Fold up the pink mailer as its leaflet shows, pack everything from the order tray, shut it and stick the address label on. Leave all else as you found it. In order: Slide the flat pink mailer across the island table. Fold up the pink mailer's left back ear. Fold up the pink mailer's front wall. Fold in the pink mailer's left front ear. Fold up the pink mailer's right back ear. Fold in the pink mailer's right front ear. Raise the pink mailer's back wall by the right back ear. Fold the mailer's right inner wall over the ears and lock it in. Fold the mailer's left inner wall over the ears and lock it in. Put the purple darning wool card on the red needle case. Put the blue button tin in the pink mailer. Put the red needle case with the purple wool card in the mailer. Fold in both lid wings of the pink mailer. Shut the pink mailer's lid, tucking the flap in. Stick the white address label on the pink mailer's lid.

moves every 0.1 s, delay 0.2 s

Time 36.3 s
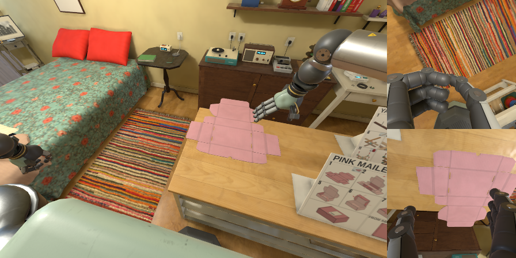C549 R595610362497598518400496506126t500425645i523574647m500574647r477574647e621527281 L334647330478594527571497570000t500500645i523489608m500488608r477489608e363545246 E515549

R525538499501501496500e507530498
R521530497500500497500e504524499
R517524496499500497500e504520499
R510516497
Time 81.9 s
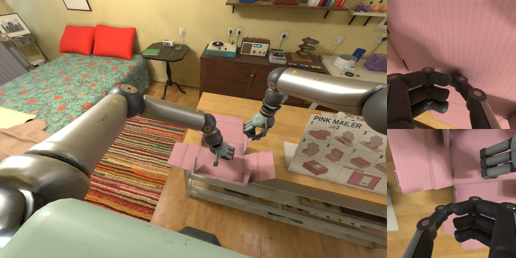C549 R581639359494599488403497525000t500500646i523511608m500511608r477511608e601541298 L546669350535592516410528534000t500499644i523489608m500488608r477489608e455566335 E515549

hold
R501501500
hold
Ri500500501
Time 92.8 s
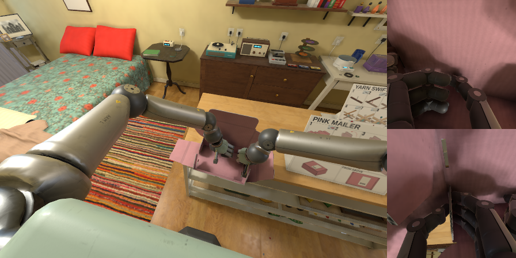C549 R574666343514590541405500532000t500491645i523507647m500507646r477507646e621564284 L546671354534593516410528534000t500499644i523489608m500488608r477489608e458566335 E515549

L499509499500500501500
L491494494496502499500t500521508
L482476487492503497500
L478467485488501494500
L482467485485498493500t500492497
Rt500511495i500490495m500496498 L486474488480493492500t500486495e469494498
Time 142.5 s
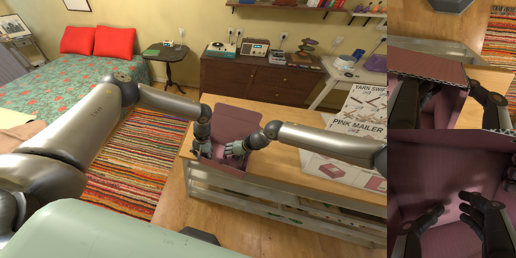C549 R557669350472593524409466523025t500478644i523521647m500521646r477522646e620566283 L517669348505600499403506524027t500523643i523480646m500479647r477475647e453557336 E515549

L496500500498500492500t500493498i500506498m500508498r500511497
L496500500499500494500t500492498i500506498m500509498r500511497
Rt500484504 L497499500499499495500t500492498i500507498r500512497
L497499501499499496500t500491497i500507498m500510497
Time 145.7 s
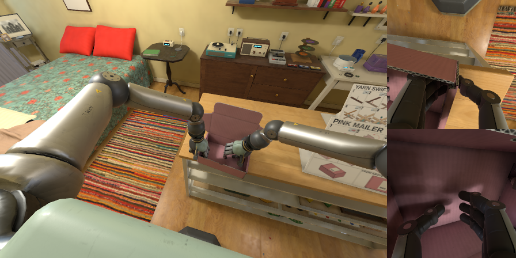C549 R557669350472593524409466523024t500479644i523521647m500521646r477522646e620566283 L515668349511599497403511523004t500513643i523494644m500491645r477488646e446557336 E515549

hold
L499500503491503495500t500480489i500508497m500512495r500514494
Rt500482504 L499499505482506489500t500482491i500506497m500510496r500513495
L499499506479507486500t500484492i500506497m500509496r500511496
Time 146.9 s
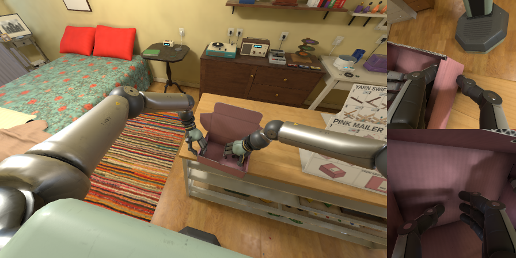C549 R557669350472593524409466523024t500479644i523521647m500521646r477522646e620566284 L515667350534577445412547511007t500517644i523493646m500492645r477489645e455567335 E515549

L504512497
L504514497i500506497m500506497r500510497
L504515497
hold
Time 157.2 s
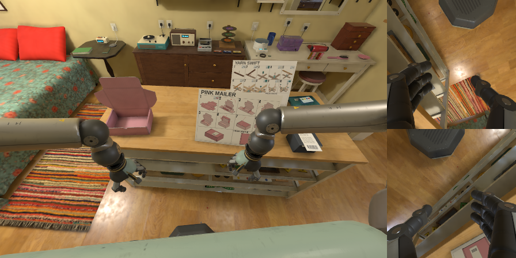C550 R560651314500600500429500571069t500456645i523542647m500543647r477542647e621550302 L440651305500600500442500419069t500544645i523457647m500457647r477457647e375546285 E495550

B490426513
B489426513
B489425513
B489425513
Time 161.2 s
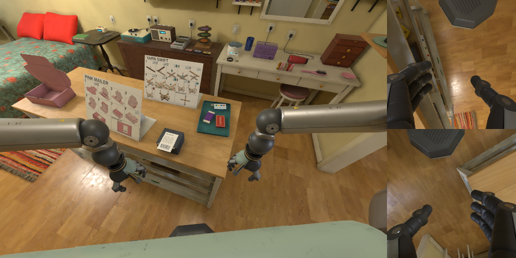C551 R560651314500600500429500571069t500456645i523542647m500543647r477542647e625550302 L440651305500600500442500419069t500544645i523457647m500457647r477457647e378546284 E495550

hold
hold
L505492517507507503500
L510483534513515507500
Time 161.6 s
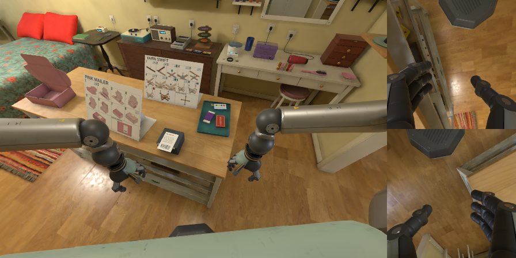C551 R560651314500600500429500571069t500456645i523542647m500543647r477542647e625550302 L440651305500600500442500419069t500544645i523457647m500457647r477457647e378546284 E495550

L512480540515517508500
L512481540515517508500e520486519
L511480541516518508500e520485517
L510481539516517508500
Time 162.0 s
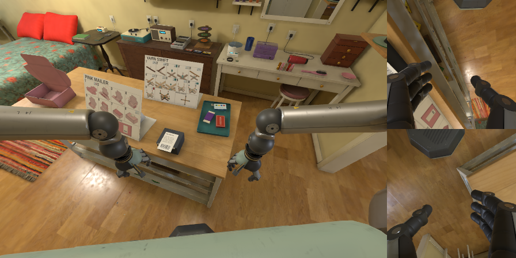C551 R560651314500600500429500571069t500456645i523542647m500543647r477542647e624550302 L444644319493598519426508433069t500544645i523457647m500457647r477457647e384543290 E495550

L511481541516518508500
L511483541516518507500
L510487541515517507500
L508491542514515507500e505500504
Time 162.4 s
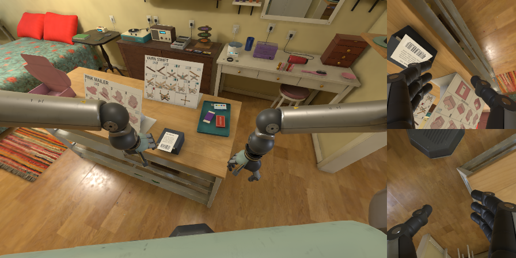C551 R560651314500600500429500571069t500456645i523542647m500543647r477542647e625550302 L449635338490589544410511458069t500544645i523457647m500457647r477457647e391537296 E495550

L508497544512513506500e504502503
L508501546510511504500e503508504
L506506546509510504500e503511504
L505509547509510504500e505511505
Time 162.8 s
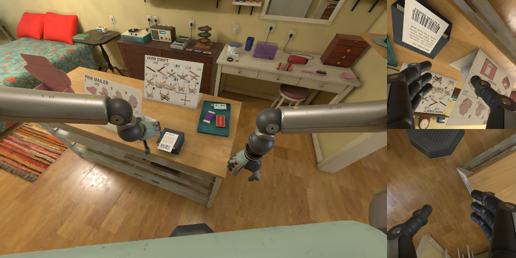C551 R560651314500600500429500571069t500456645i523542647m500543647r477542647e625550302 L453632359494578562402508480069t500544645i523457647m500457647r477457647e394538298 E495550

L505510547509509503500e508510507
L505511547509509503500e510511508
L501509541507508503500e507512505
L495507534506507502500e500515501
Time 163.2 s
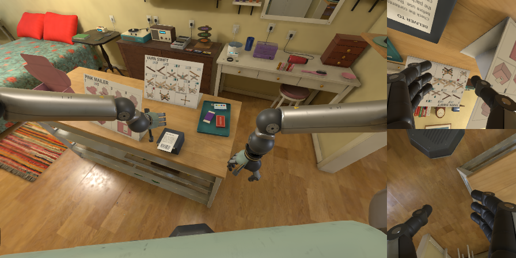C551 R560651314500600500429500571069t500456645i523542647m500543647r477542647e625550302 L455635380498569572400503495069t500544645i523457647m500457647r477457647e397542301 E495550

L486504523e493512497
L478503513
L475500509
L474501507500501500500
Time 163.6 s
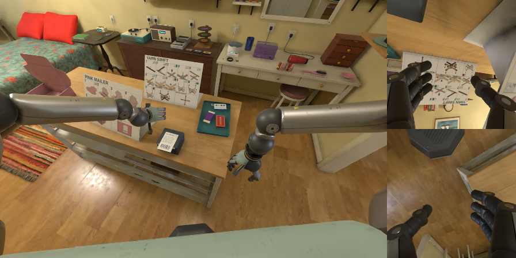C551 R560651314500600500429500571069t500456645i523542647m500543647r477542647e625550302 L451638394502564577400500502069t500544645i523457647m500457647r477457647e398547301 E495550

L473501508e487505491
L473501508
L474501507
L477500506
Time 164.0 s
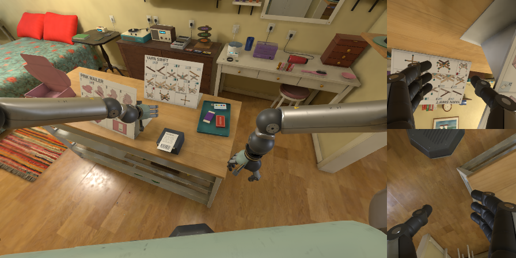C551 R560651314500600500429500571069t500456645i523542647m500543647r477542647e625550302 L440637398502564576400500503069t500544645i523457647m500457647r477457647e392548298 E495550

L495501493500499499500
L511500478498498499500t500501500
L515497462495494498500
L510494452492490496500
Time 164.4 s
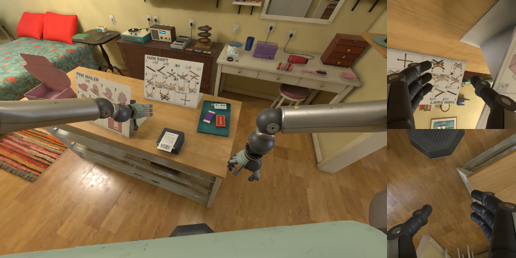C551 R560651314500600500429500571069t500456645i523542647m500543647r477542647e625550301 L434638397502565576400501502069t500544645i523457647m500457647r477457647e389548295 E495550

L505494446490489495500
L503495446490489495500e492490493
L503497447490488495500
L503500447489487495500
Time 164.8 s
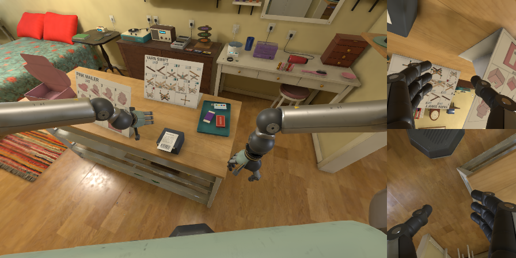C551 R560651314500600500429500571069t500456645i523542647m500543647r477542647e625550302 L438635377496573568401506488070t500544645i523457647m500457647r477457647e384547291 E495550

L501504447487485494500
L500508448485484493500e503496504
L500512449484483493500e505494505
L499515450484483493500e503496503
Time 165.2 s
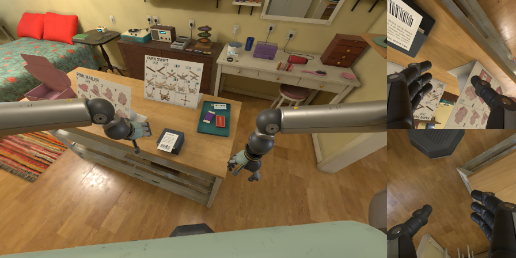C551 R560651314500600500429500571069t500456645i523542647m500543647r477542647e625550302 L439636354492585553406511467070t500544645i523457647m500457647r477457647e383545288 E495550

L499516449484482493500e500499500
L498517448484482493500e497503497
L498517448485483492500e492508492
L498517449485483492500e489510488
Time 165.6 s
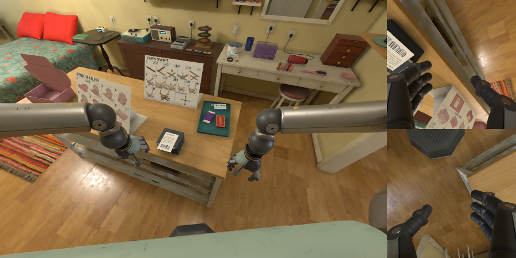C551 R560651314500600500429500571069t500456645i523542647m500543647r477542647e625550302 L439643331491595529419510442070t500544645i523457647m500457647r477457647e383543289 E495550

L498517450484483493500e490510488
L498516453485484493500e488510486
L500510470491490495500
hold
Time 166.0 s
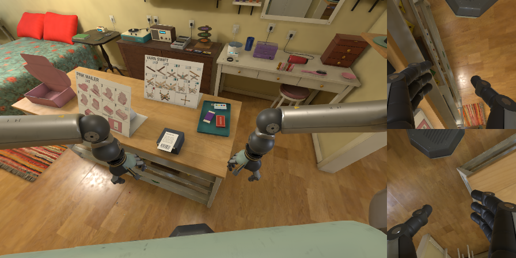C551 R560651314500600500429500571069t500456645i523542647m500543647r477542647e625550302 L438650306498600503440501420070t500544645i523457647m500457647r477457647e377548282 E495550

hold
hold
L500500500500500500500
hold
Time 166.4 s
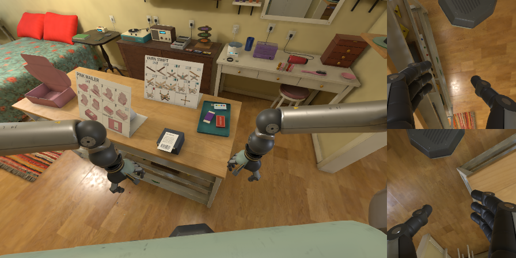C551 R560651314500600500429500571069t500456645i523542647m500543647r477542647e625550302 L438651304500600500442500418070t500544645i523457647m500457647r477457647e376549281 E495550

B500498502
B500490506
B499478513
B498466521
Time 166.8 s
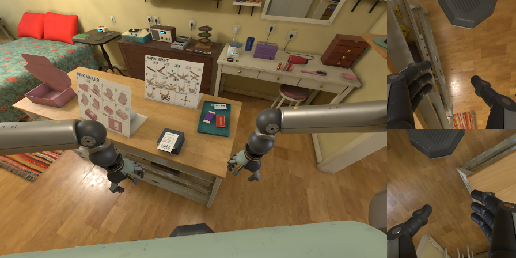C550 R560651314500600500429500571069t500456645i523542647m500543647r477542647e625550302 L438651304500600500442500418070t500544645i523457647m500457647r477457647e377549281 E495550

B498457527
B499449531
B499443535
B499439538
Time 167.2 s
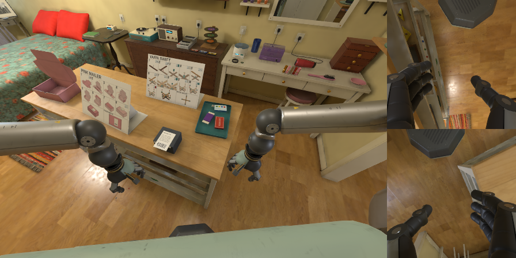C550 R560651314500600500429500571069t500456645i523542647m500543647r477542647e623550301 L438651304500600500442500418070t500544645i523457647m500457647r477457647e375549283 E495550

B498435541
B498434542
B499437539
B499440537
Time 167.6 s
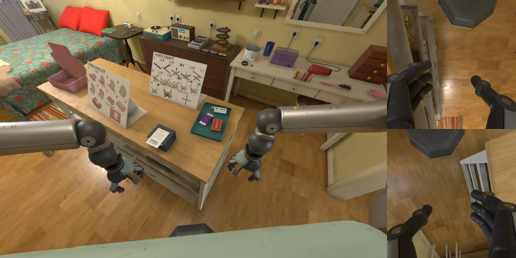C551 R560651314500600500429500571069t500456645i523542647m500543647r477542647e623550300 L438651304500600500442500418070t500544645i523457647m500457647r477457647e374549283 E495550

B499445535
B499452531
B499462524
B498472517
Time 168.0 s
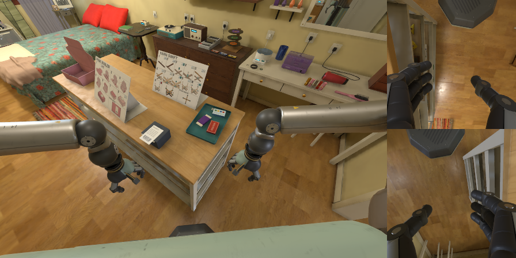C551 R559652314500600500429500571069t500456645i523542647m500543647r477542647e623550300 L438651304500600500442500418070t500544645i523457647m500457647r477457647e374549282 E495550

B499483511
B500493505
B501496503
B502491506
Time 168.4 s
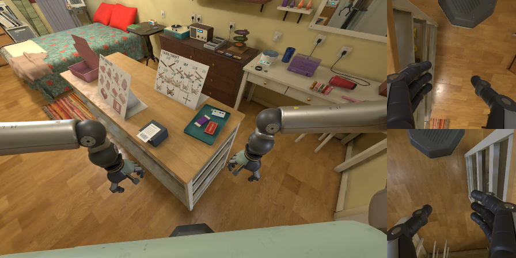C550 R559652314500600500429500571069t500456645i523542647m500543647r477542647e624550302 L438651304500600500442500418070t500544645i523457647m500457647r477457647e375549281 E495550

B504484511
B506477515
B508471518
B510465523
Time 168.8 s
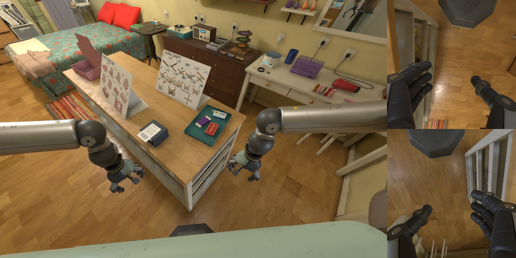C550 R560651314500600500429500571069t500456645i523542647m500543647r477542647e625550302 L438651304500600500442500418070t500544645i523457647m500457647r477457647e377549281 E495550

B511460527
B512455530
B514451533
B516447536
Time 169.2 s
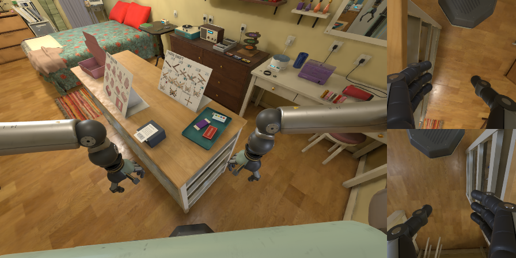C551 R560651314500600500429500571069t500456645i523542647m500543647r477542647e624550300 L438651304500600500442500418070t500544645i523457647m500457647r477457647e375549282 E495550

B517443538
B518440540
B519437543
B519435545
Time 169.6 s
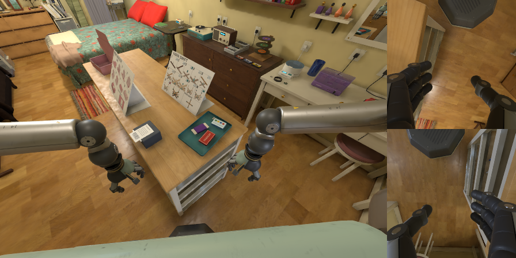C550 R560651315500600500429500571069t500456645i523542647m500543647r477542647e625550302 L438651304500600500442500418070t500544645i523457647m500457647r477457647e377549281 E495550

B520434545
B521432546
B520432546
B521431547
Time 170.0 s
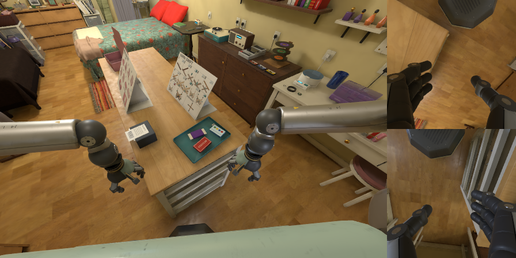C550 R560651315500600500429500571069t500456645i523542647m500543647r477542647e623550299 L438651304500600500442500418070t500544645i523457647m500457647r477457647e374549282 E495550

B521432546
B520433546
B519435544
B519437543
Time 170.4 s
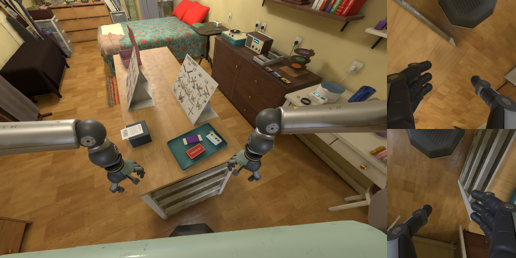C550 R560651314500600500429500571069t500456645i523542647m500543647r477542647e622550299 L438651304500600500442500418070t500544645i523457647m500457647r477457647e374549282 E495550

B518440541
B517443539
B515448535
B514452532
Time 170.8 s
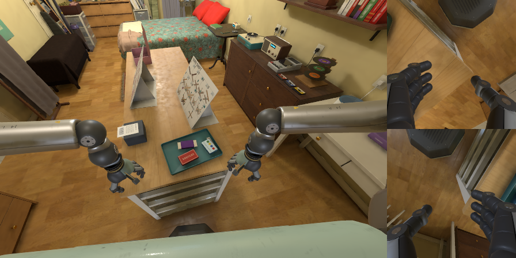C551 R560651314500600500429500571069t500456645i523542647m500543647r477542647e623550299 L438651304500600500442500418070t500544645i523457647m500457647r477457647e374549282 E495550

B512456530
B511461526
B509467522
B508472519
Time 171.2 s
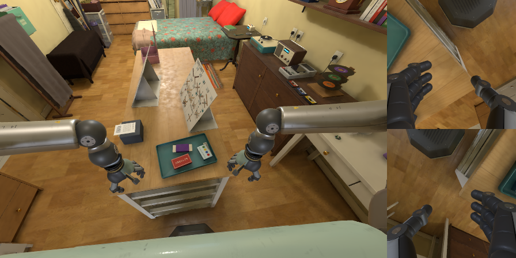C551 R559652314500600500429500571069t500456645i523542647m500543647r477542647e623550300 L438651304500600500442500418070t500544645i523457647m500457647r477457647e374549281 E495550

B506479515
B504485510
B502491506
hold
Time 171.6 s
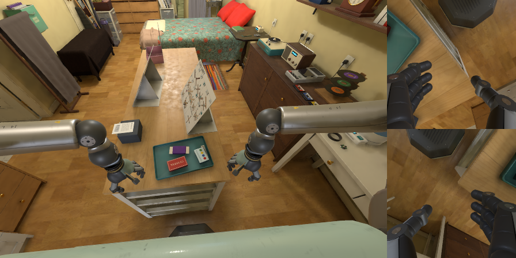C551 R559652314500600500429500571069t500456645i523542647m500543647r477542647e624550301 L438651304500600500442500418070t500544645i523457647m500457647r477457647e375549281 E495550

hold
hold
hold
hold
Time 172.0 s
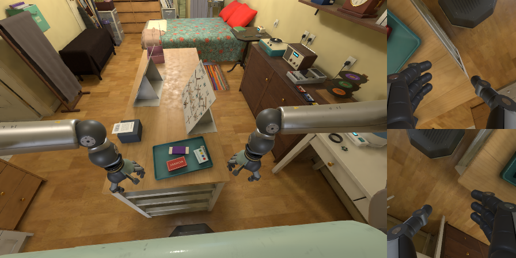C550 R560651314500600500429500571069t500456645i523542647m500543647r477542647e625550302 L438651304500600500442500418070t500544645i523457647m500457647r477457647e376549281 E495550

L508500507500512500500t500499500i500501500r500501500
L514500515500524500500t500497500i500503500m500503500r500503500
L517500518500528500500t500496500i500502500m500502500r500502500
L517500518500527500500t500499500i500501500m500501500r500501500
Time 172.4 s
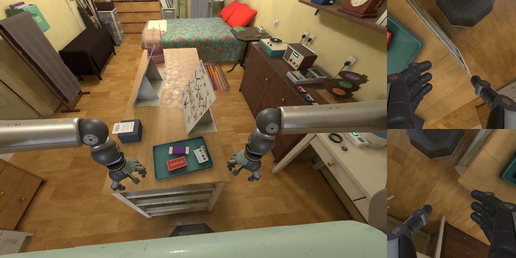C550 R560651314500600500429500571069t500456645i523542647m500543647r477542647e625550302 L441651308500600500429500430069t500544645i523458647m500457647r477458647e379548285 E495550

L517500518500528500500t500499500i500501500r500501500e519495520
L517500518500528500500t500494499i500504499m500504499r500504499e521494520
L517500518500528500500t500499500i500501500m500501500r500501500e520496518
L517500518500528500500t500497500i500502500m500502500r500502500e520495517
